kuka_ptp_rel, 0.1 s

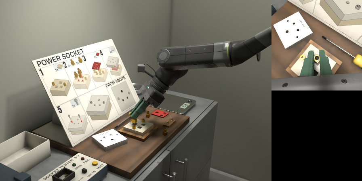R joints -22 40 62 30 50 128, 684 285 89, 31 53 -79, 87 -49 1, 10. Torso joints 263. Camera -58 892 550, 72 -59 -36, -63 -78 1

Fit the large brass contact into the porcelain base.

PTP_REL {A1 0.02, A2 0.12, A3 0.13, A4 0.11, A5 -0.21, A6 -0.18}
GRIP(0.0)
